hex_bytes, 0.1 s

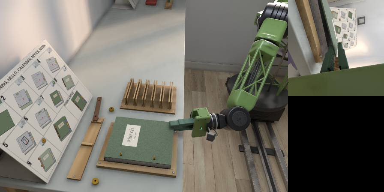R 90 609 559, -99 4 -12, -3 -100 -8, 12. Base. Camera 659, 0 64 77, 100 -1 0

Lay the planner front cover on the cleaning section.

81080F74681E8137D9B10800800800
